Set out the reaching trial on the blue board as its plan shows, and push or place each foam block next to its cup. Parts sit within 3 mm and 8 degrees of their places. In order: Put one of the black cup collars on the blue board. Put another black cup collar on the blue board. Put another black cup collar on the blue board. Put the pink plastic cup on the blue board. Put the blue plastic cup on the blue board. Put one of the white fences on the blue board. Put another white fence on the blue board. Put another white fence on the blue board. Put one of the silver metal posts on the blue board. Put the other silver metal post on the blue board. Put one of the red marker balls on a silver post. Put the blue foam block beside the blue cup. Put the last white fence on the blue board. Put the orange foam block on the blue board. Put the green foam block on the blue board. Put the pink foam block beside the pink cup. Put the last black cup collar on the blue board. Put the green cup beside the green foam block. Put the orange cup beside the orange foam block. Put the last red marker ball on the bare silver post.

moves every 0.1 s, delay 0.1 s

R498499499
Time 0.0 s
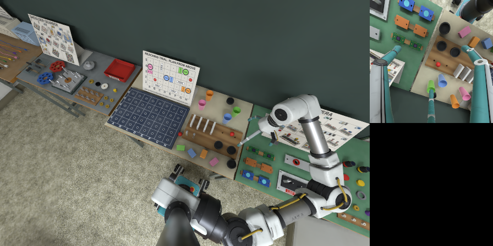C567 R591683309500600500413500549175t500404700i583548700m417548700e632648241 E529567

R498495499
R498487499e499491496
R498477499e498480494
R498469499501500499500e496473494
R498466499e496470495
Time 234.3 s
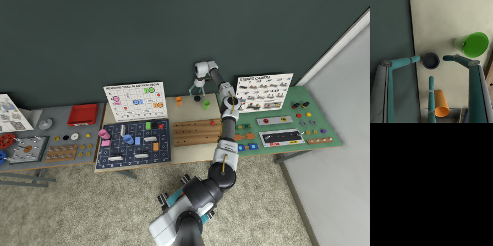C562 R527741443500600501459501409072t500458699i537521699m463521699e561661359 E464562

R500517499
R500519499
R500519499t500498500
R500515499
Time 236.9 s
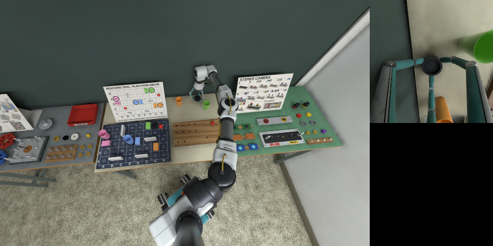C562 R527749443500600500459500409051t500470699i528517699m472517699e559665359 E464562

R500457497
R500444497
R499434498500499500500
R499428498500498500500
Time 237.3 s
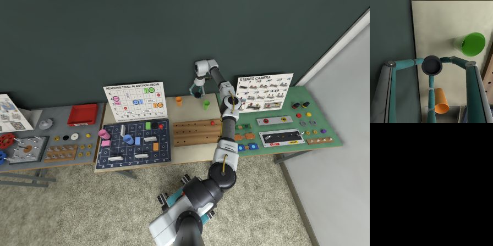C562 R527736443500600500459500409051t500470699i528517699m472517699e561660359 E464562

R489435491500495500500e496472502
R472452478500491500500e500480501
R457472465500487500500
R449487455500485500500
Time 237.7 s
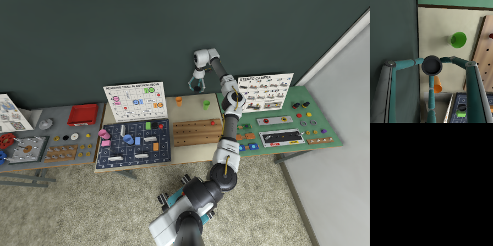C562 R523717440500600501465500406051t500470699i528517699m472517699e562651359 E464562

R447495448499484500500
R448498444499484500500
R449498442499483500500
R451498441499483500500
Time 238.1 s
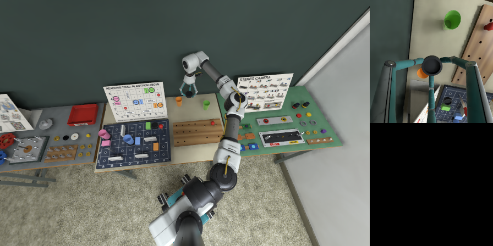C562 R506715425500600501482501402051t500470699i528517699m472517699e565651358 E464562

R453498439499483500500
R454499438499484500500
R456499437499484500500e494500502
R458498436499484501500
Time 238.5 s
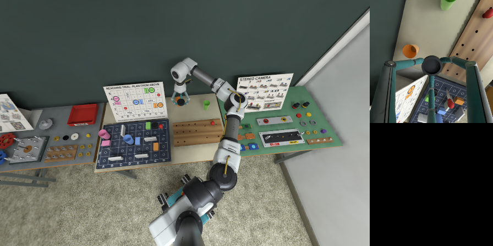C562 R491715406500600501500501400051t500470699i528517699m472517699e565652358 E464562

R460498435499484501500
R461498434499484501500t500514497i478488494m522488494
R463499433499483500500
R465499432499483500500
